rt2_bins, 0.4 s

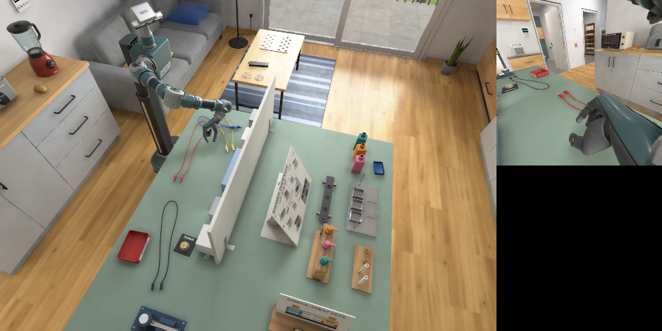R 560 -308 958, 28 -62 -73, -84 -53 12, 12, tips 15 27 124, 15 65 125, 6 44 74, -10 40 66, -21 39 60. Base. Camera 1194 -1343 2289, -21 56 -80, 94 34 -1

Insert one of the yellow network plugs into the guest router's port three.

0 128 128 128 128 128 128 222 128 128 128 128 128 128 128 128 128 128 128 128 128 128 128 132 186 138
